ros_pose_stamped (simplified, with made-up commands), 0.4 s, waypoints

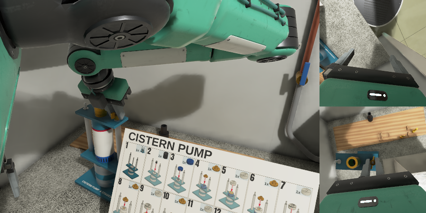R 416 -318 1059, 32 -31 -90, -70 -72 0, 16. L 347 2 942, 0 0 -100, 0 100 0, 110. Base. Camera -203 -198 1402, 83 -32 -46, -36 -93 0
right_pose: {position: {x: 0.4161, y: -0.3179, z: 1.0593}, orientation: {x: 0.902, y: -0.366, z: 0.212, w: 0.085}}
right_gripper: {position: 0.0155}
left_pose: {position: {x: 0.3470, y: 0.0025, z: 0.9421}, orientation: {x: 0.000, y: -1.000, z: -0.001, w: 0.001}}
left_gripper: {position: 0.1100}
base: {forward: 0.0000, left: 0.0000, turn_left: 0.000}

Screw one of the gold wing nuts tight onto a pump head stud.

right_pose: {position: {x: 0.4154, y: -0.3174, z: 1.0589}, orientation: {x: 0.903, y: -0.367, z: 0.207, w: 0.083}}
right_gripper: {position: 0.0455}
left_pose: {position: {x: 0.3469, y: 0.0027, z: 0.9421}, orientation: {x: 0.000, y: -1.000, z: -0.001, w: 0.001}}
